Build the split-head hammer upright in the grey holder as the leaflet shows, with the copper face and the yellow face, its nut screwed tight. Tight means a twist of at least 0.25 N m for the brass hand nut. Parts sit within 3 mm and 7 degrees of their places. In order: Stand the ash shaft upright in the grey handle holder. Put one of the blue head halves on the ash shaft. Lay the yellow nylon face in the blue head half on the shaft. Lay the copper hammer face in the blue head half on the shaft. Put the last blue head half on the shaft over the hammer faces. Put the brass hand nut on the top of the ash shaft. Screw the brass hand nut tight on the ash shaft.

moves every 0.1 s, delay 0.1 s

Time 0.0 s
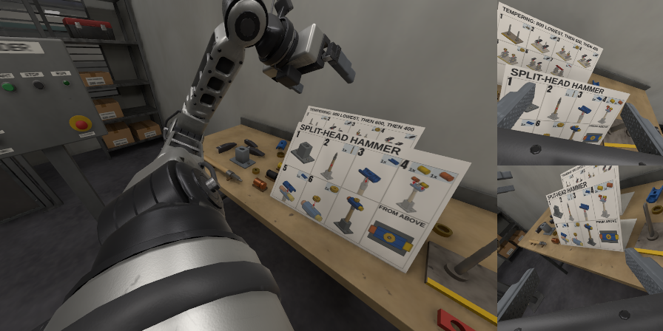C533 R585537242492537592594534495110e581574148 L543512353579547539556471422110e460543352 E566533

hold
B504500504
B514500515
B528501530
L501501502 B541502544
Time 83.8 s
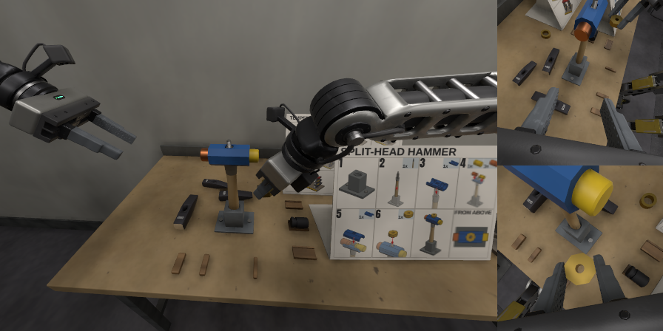C535 R509561318466588533569500573035e600511297 L439541326570570510514500401054e387544264 E488535

R480451499498495499500e480477503
R478453505499496501500e479480503
R476457513501496502500e479483504
R475467525504498505500
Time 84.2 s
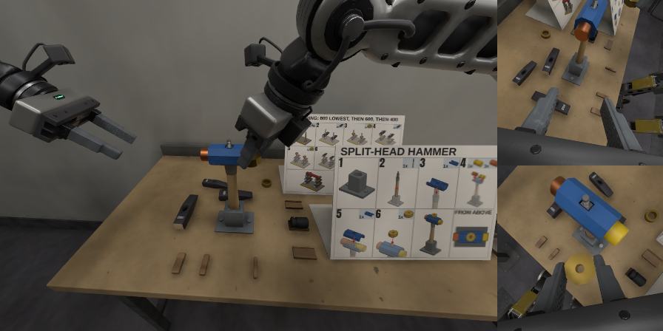C535 R501540317465589528564501577035e591500299 L439541326570570510514500401054e387544264 E488535

R475479533507499508500
R482495533507500508500
R490507527505500506500
R496515519
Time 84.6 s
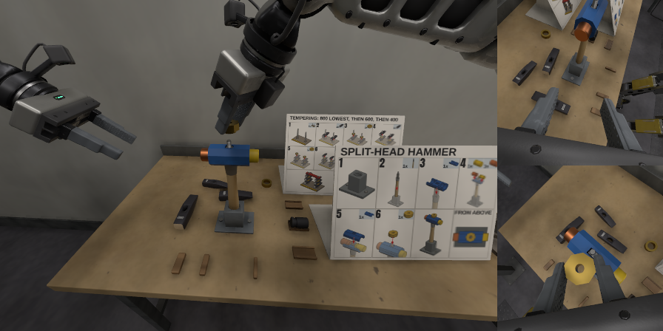C535 R491530329457584533562501579035e585499302 L439541326570570510514500401054e387544264 E488535

R499515512
R500509505501500500500
hold
hold
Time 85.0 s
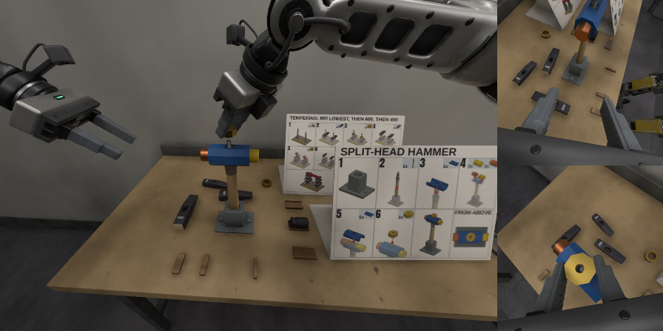C535 R490536335455582535562500579035e585503304 L439541326570570510514500401054e387544264 E488535

R500500500
hold
R500502500
R500504500499500499500
R500505500
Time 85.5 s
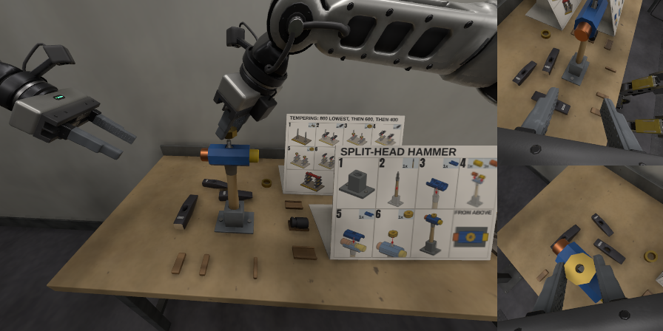C535 R490537335455582535562500579035e585503304 L439541326570570510514500401054e387544264 E488535

R500505500
R500505499
R501505500
R500505500
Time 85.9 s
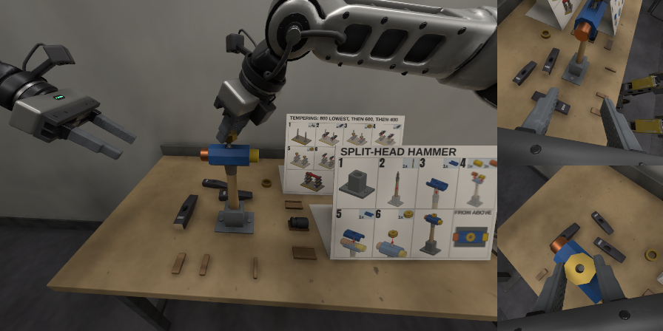C535 R490539335455582535562500579035e585503304 L439541326570570510514500401054e387544264 E488535

R500508500
R500500500
R500500500499500499500
hold
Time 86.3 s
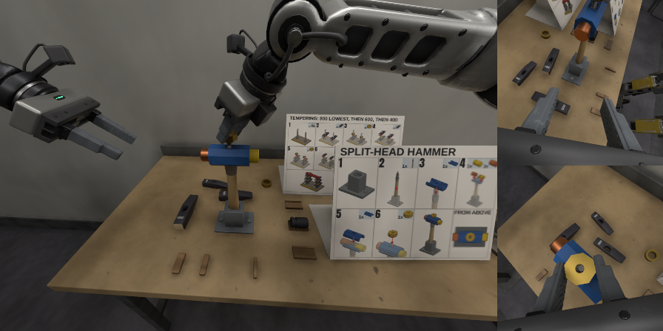C535 R490538335455582535562500579035e585504304 L439541326570570510514500401054e387544264 E488535

hold
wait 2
R500500500
R500502499
R500504499
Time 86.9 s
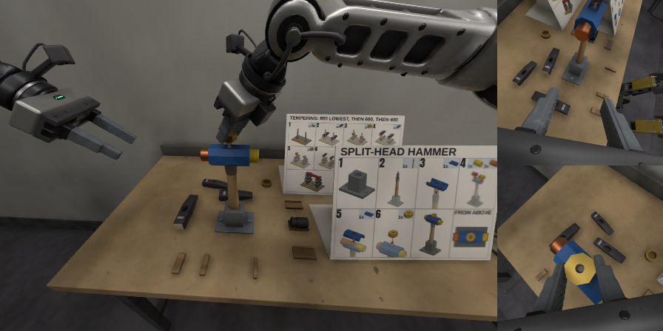C535 R490539335455582535562500579035e585504304 L439541326570570510514500401054e387544264 E488535

R500505500
R500504500
R501504500
R501503500
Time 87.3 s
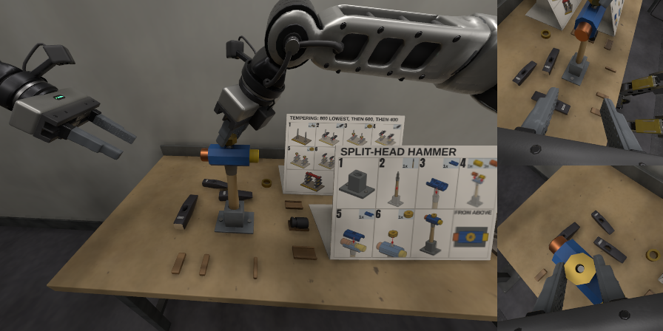C535 R490541335455582535562500579035e585504304 L439541326570570510514500401054e387544264 E488535

hold
R500502500
hold
hold
R500500500
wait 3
R500500500500500500515
R500500500500500500513
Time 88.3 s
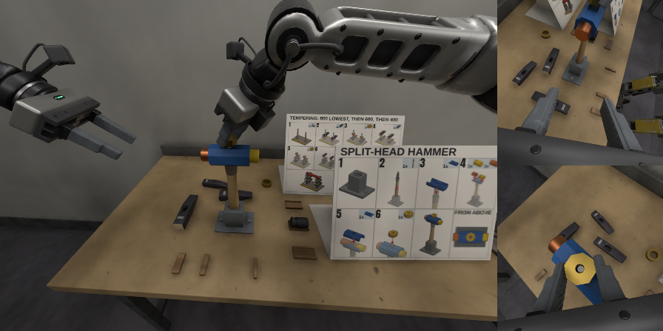C535 R490541335455582535562500579035e585505304 L439541326570570510514500401054e387544264 E488535

hold
hold
R500500500499500499500
R500501500496500495500
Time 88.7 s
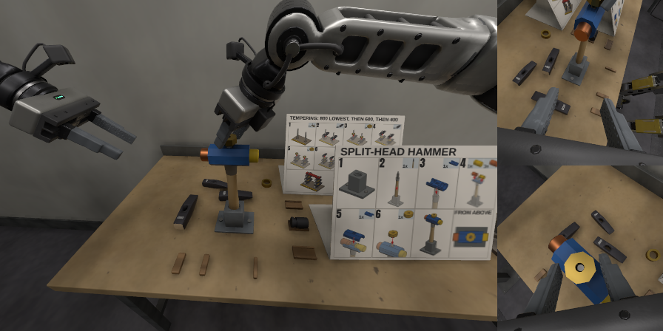C535 R490541335455582535562500579048e585505305 L439541326570570510514500401054e387544264 E488535

R500502500492500490500
R500501500489500486500
R501501499488500484500
R501501498487500483500
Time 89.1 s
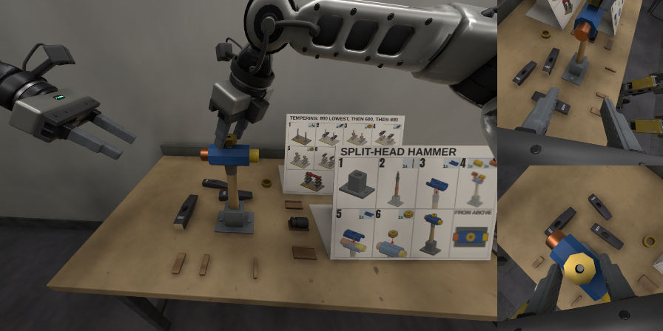C535 R490541335469592524562500579048e578502306 L439541326570570510514500401054e387544264 E488535

R501501498487500483500
R501501499488500484500
R501502499490500486500
R501501499492500490500
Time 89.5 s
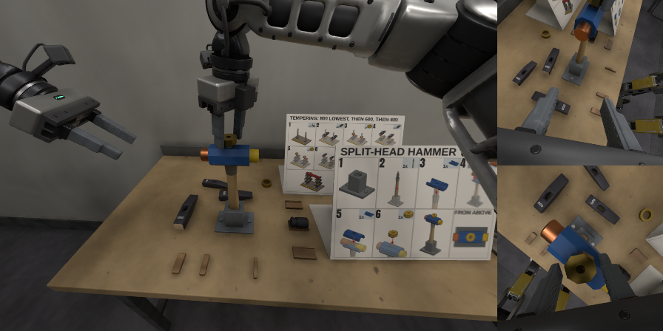C535 R490542334492600506562500579048e564499308 L439541326570570510514500401054e387544264 E488535

R501501499495500494500
hold
hold
hold
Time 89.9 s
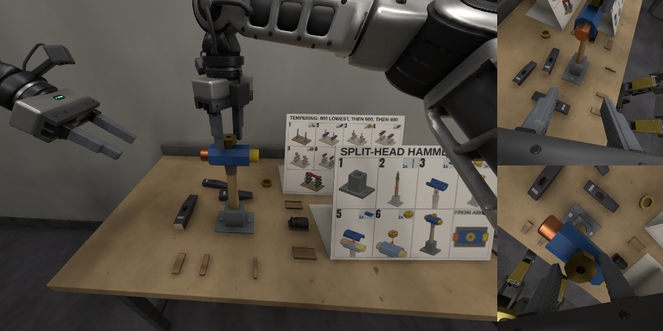C535 R491542334500600500561500579048e557499309 L439541326570570510514500401054e387544264 E488535

R500500501500494500500
R500500501500485500500
R500500501500468500500
R500500500500453500500
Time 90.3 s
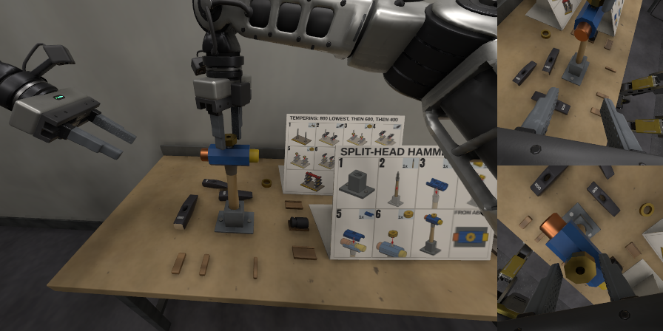C535 R491542334500600500548500588048e557500309 L439541326570570510514500401054e387544264 E488535

R500500500500445500500
R500500500501444500500e500505502
R500500500501444500500
R500500500500443500500
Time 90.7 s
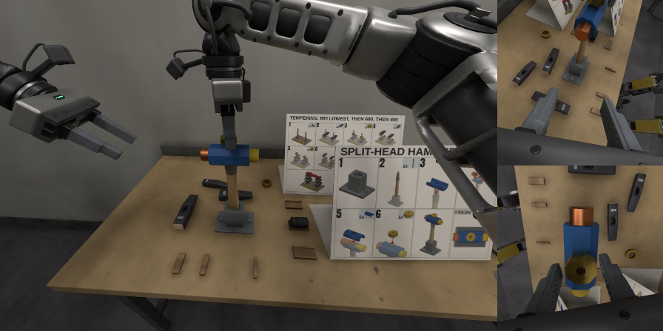C535 R491542334500600500472500596048e557503311 L439541326570570510514500401054e387544264 E488535

R500500500500443500500
R500500500500444500500e499504502
R500500500500444500500e500496499
R500500500500443500500
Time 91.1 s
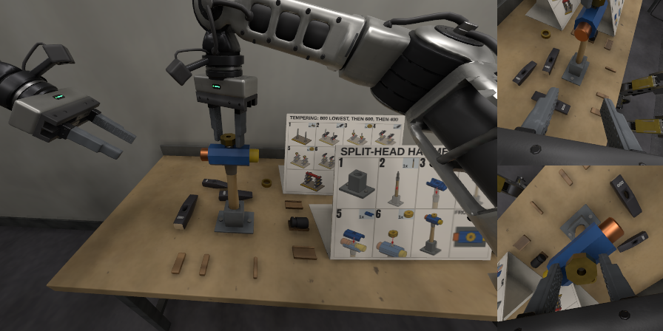C535 R491542334500600500410500544048e557506312 L439541326570570510514500401054e387544264 E488535

R500500500500443500500
R500500500500444500500e500498499
R500500501500444500500
R500499500501446500500
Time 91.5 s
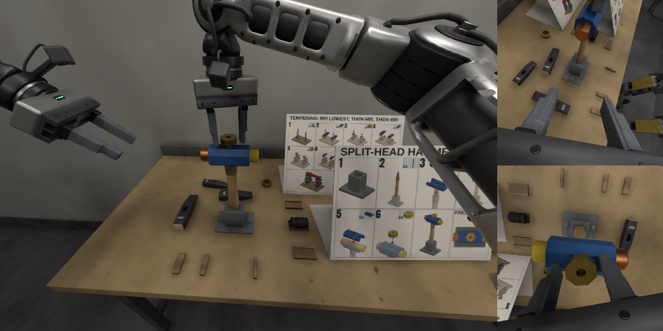C535 R491542334500600500407500463048e557505312 L439541326570570510514500401054e387544264 E488535

R500501500500460500500
R500501500500476500460e500500500
R500500500500489500460
R500499500500496500465
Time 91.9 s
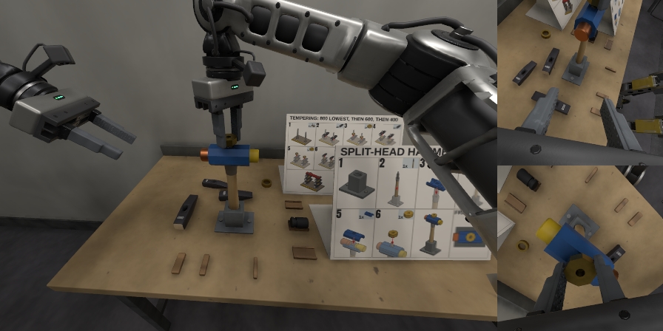C535 R491542334500600500437500422035e557506312 L439541326570570510514500401054e387544264 E488535

hold
R500499500
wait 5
R500498500
hold
hold
R500498499501507500500
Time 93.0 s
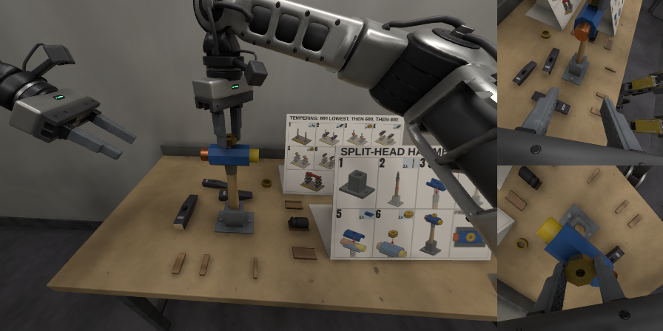C535 R491542334500600500439500421035e557506312 L439541326570570510514500401054e387544264 E488535

R500498499501516500500
R500500500500532500500
R500501500499547500500
R500500500499555500500
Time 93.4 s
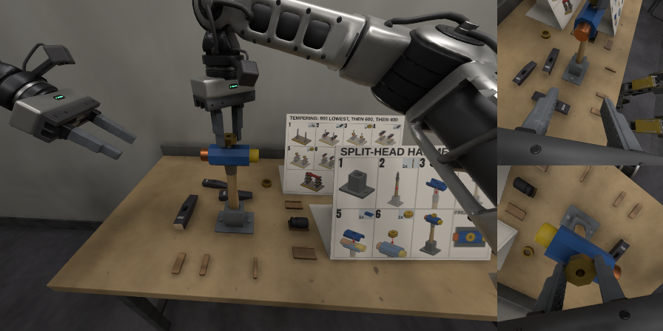C535 R491542334500600501421500439035e557505312 L439541326570570510514500401054e387544264 E488535

R500500500500557500500
R500500500500557500500e501490495
R500500500500556500500
R501499500500556500500
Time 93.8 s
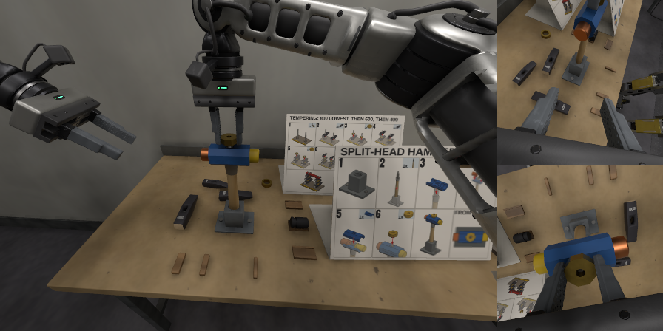C535 R491542334500600500401500516035e557502310 L439541326570570510514500401054e387544264 E488535

R501499500500556500500
R501499500500557500500
R501499499500557500500e499487494
R500499499499557500500
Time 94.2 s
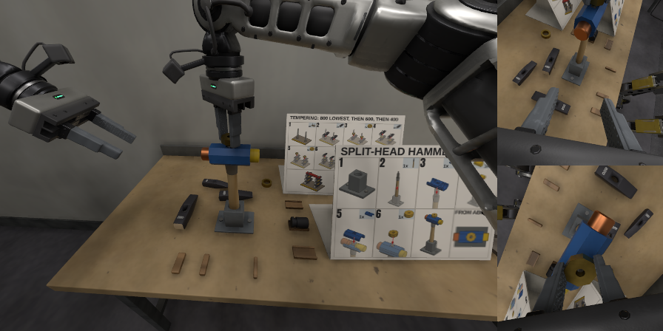C535 R491542334500600500445500584035e557499309 L439541326570570510514500401054e387544264 E488535

R500499499499556500500
R500499499499556500500
R501499499500557500500
R501499499500557500500e498488492
